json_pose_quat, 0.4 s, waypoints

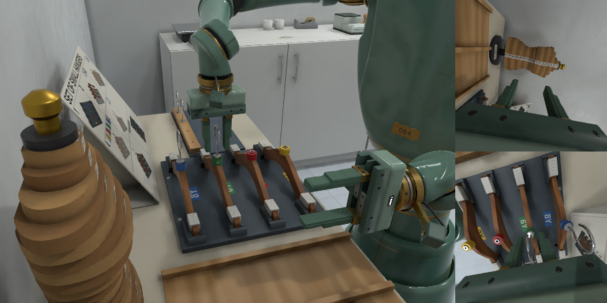R 481 -230 130, 0 0 -100, 94 -35 0, 30. L 540 78 189, 93 -36 0, 0 1 100, 52. Base. Camera 869 321 487, -53 -70 -49, -80 60 0
{"right": {"position": [0.481, -0.230, 0.130], "rotation": [0.002, -0.823, -0.568, 0.001], "gripper": 0.030}, "left": {"position": [0.540, 0.078, 0.189], "rotation": [0.585, 0.582, 0.401, 0.398], "gripper": 0.052}, "base": [0.000, 0.000, 0.000]}

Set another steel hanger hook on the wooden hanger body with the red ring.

{"right": {"position": [0.481, -0.231, 0.138], "rotation": [0.001, -0.823, -0.568, 0.000]}}
